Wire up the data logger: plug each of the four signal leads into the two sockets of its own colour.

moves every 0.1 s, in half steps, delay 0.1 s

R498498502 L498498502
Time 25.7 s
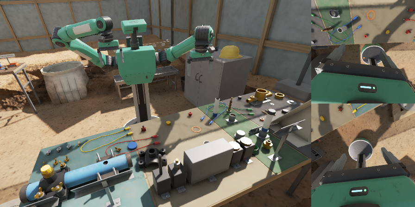C532 R428568482500600500401500489110e345529520 L557586463500600500401500488110e588544551

R498494502 L498494502
R498484502e502486496 L498482502e496486496
R500468504e502470496 L498466502e498468496
R500454504e502458496 L498452504e498456496
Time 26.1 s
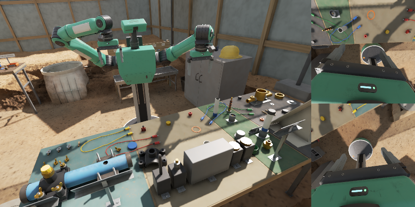C532 R428566482500600501401500489110e345528520 L557583463500600500401500488110e588543550

R498446504e504454498 L498444504e496454496
R498446502e504456498 L498446502e496456494
R498450502e504456496 L498448502e496456494
R498456502e502458496 L500456502e498456496
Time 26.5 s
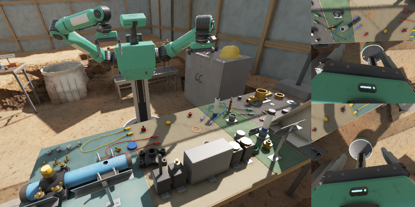C532 R428554482500600500401500489110e345516520 L557571463500600500401500488110e588531550

R498456502e502458496 L500454502e496456496
R498456502e502458496 L498456502e498458496
R498456502e502458496 L498454504e498458494
R498456502e502458496 L498454504e498456496
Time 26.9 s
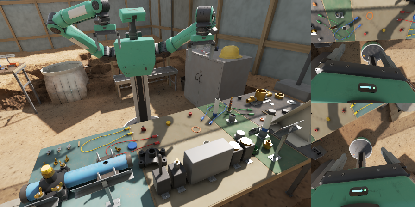C532 R428546482500600500401500489110e345509520 L557564463500600500401500488110e588524550

R498458502e502458496 L498456502e498458496
R498466504e500460496 L498466502e498460494
R498480504e500474496 L498480502e500474496
hold
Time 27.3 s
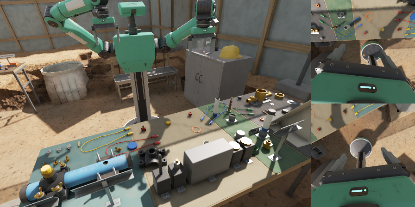C532 R428538482500600500401500489110e345499520 L557555463500600500401500488110e588514551

hold
L500498502
hold
hold
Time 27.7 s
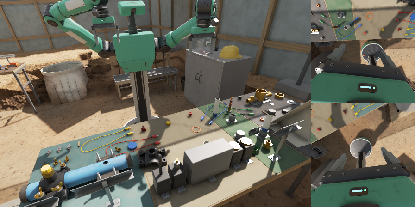C532 R428538482500600500401500489110e345499520 L557556463500600500401500488110e588514551

B503498500
B509492499
L496498500 B518484499
R492502493 B528475498
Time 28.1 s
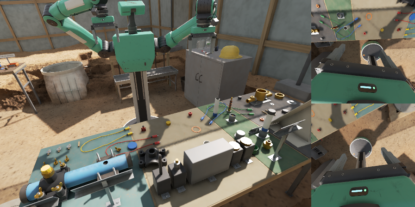C532 R426538480500600500401500489110e342499516 L555556460500600499401500488110e585514546

B536468497
B542463496
B547459496
B550456497
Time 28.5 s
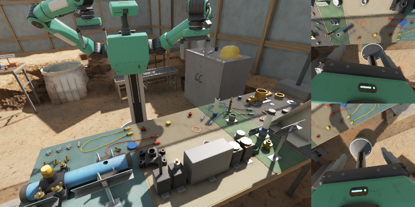C532 R411538460500600501400500490110e328499498 L539556439500600500401500489110e572514526

B551456497
B549457496
B546460496
B541464497
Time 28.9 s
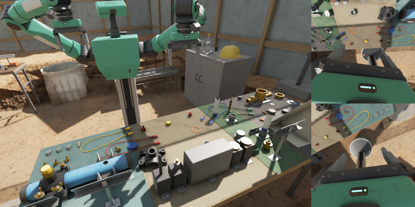C532 R394538437500600501400500491110e312499477 L522556415500600500400500490110e556514503

B535469497
B527476497
B518484498
B509492499
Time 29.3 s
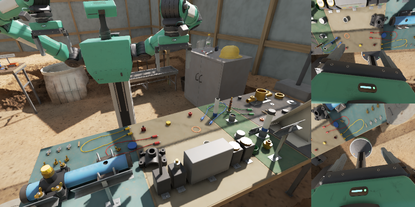C532 R383538425501600501400501492110e302499465 L511556401500600500400500491110e546514489

hold
hold
hold
hold
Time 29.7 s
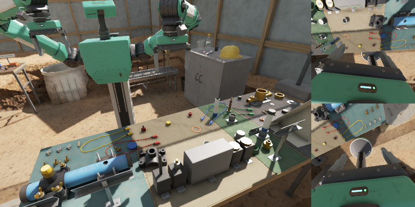C532 R384538425500600500400500492110e301499465 L512555402500600500400500491110e545514488

hold
hold
hold
hold
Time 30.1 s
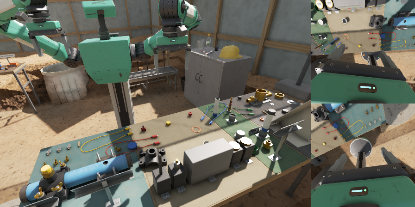C532 R383538424500600501400500492110e301499465 L512556401500600500400500491110e545514488

hold
hold
R514514499498522500460 L500508502498492500460
R530530498496546500460 L500520502496482500460
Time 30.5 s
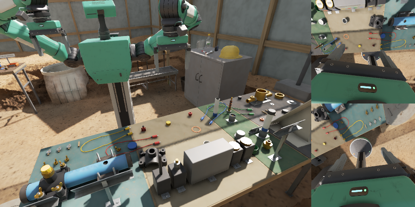C532 R384538424500600500400500493108e301499465 L512556401500600500400500491110e545514488

R548544497494568502460e544476495 L504530504496472500460
R560552496492584501460e560466498 L508536505494466498460
R566560496492594503463e576462495 L510540507494462498460
R567564494492600503500e589464494 L508542505492462497500e516520505
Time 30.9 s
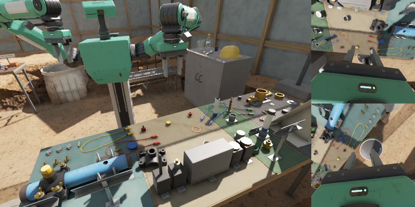C532 R396550423497600496414499552033e314492464 L513564402502600496406500467030e548516491

R567564494492600505500e601466493 L508544505492462497500e518530499
R566564496494600506500e611472493 L506544504494460496500
R566564496495602508500e617480492 L506542504494460496500e510520497
R564564498495602508500e619492490 L506542504494460496500e512530495
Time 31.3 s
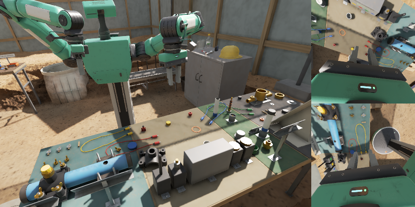C532 R411564422488599497471499596033e336486463 L515573402506600492419500441030e551521491

R564564500497600508500e619502490 L506542506494462496500e512528495
R568564500499600508500e608522475 L506542506494462496500
R568562500502600506500e593540464 L506542506494460494500
R568564500502600506500e575556451 L506542504494460494500e503518490
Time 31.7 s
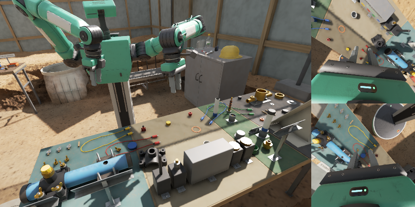C532 R426578421483598508541500591033e359489459 L517583403512599491439500421030e553525491

R570564501504600506500e562566444 L504542504496460494500e505528486
R572562501506600504500e546576439 L506542506496462494500e503524486
R574564501506602502500e540580442 L507542509497460492500
R574562501508602503500e533578450 L507540509497460492500
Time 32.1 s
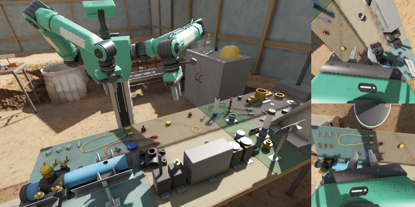C532 R441591421490597522592500540033e369503448 L519592404519598493464500407030e554529489

R576562501508600501500e527578454 L505542508498462494500
R576564499508600499500e521576457 L505544508498462494500e499532478
R580572497508600497500e520574463 L507546509499460492500e500536476
R582580495508600497500e524572469 L509550511501460492500
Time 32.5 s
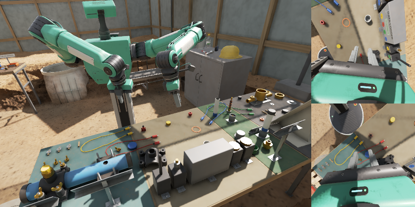C532 R456603420506595529598500478033e373514441 L520601405524597497488500401030e554532487

R583590493506594494500e526578472 L509552511500464494500
R577594491504586494500e528582476 L509554511500468494500
R569596492502572494500e528588478 L509552511500472494500
R561590494500556494500e525592480 L509548509500478496500e499530484
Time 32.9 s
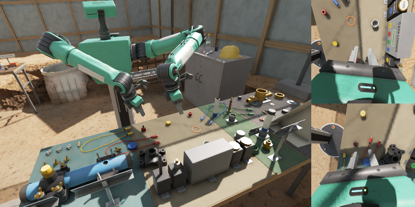C532 R475625418528593522560501420033e380534435 L523614407529595505516500401030e553537482

R544574497500538494500e521580485 L508536507500484498500e505534490
R528552498500526496500e517562491 L504526506500490498500e505530492
R512526499e508534497 L502512506
Re506516498
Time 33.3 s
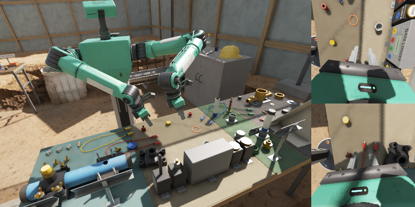C532 R482637417534593516542501409033e382545433 L525620407530595508524500403030e554542481

R498496502498500500500
R498496502
hold
hold
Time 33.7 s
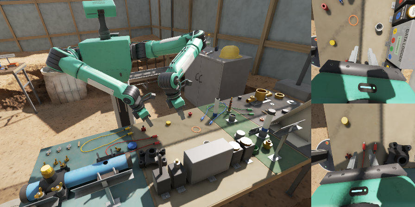C532 R482638417534593516542500409033e383545433 L525620407530595508524500403030e554542481

hold
L496496502
R494496504 L494494504
hold
hold
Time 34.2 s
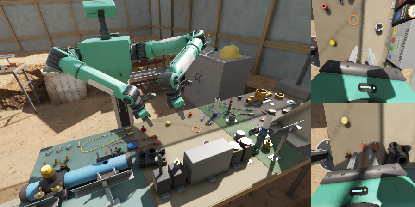C532 R482637417534593516542500409033e382545433 L524620408530595508524500403030e554542481

hold
R502518504
R508542507
R511562509500502500500e514566497
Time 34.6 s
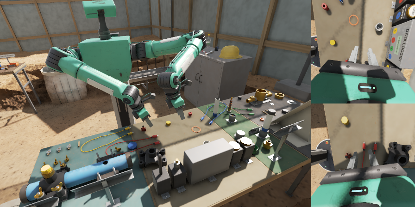C532 R482640418534593516542500409033e384548433 L524620408530595508524500403030e554542481

R513572509e514580497
R509574509e508586497 Le498504496
R508566507e510576501 Le498502496
R504550504
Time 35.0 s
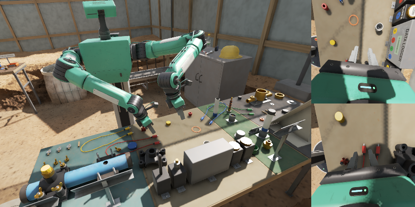C532 R485653419534593516541500409033e386560432 L524620407530595508524500403030e554542481

R500532504
R498522502
R498518502
R498510502
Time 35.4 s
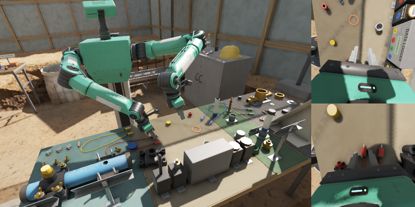C532 R485663419534593515541500409033e387568433 L524620408530595508524500403030e554542481

hold
hold
R498500502
R498504502e500524500
R498504502e496520502
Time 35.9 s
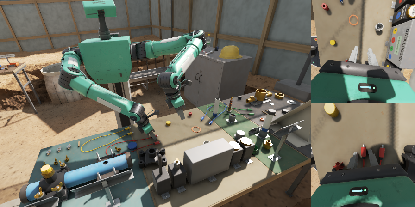C532 R485664419534593515541500409033e387570433 L524620408530595508524500403030e554543481

hold
hold
hold
hold
